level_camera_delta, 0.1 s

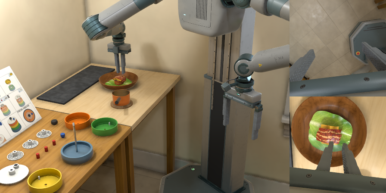R -162 781 2037, 1 100 0, 90 -1 -43, 23. L 343 724 1240, 0 100 0, -60 0 80, 128. Base. Camera 877, -1 42 91, 100 3 0

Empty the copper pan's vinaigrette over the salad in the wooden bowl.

R497460450501489487501 L500500500 B500500500
